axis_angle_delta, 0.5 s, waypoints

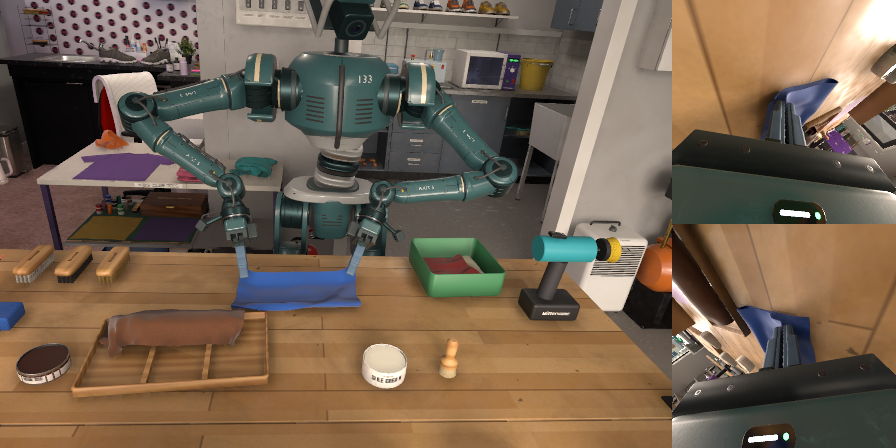R 424 -215 31, 58 21 -79, -80 -5 -60, 2. L 393 37 29, 57 -36 -74, 80 6 60, 2. Base. Camera 1352 -60 604, -90 5 -43, 3 100 6

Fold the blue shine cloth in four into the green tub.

right position: 0.0 0.0 0.0; rotation: -0.28 -0.94 -0.19 0.1; gripper: 0.8
left position: 0.0 0.0 0.0; rotation: 0.86 0.29 0.43 0.1; gripper: 1.7
base: 0.0 0.0 0.0
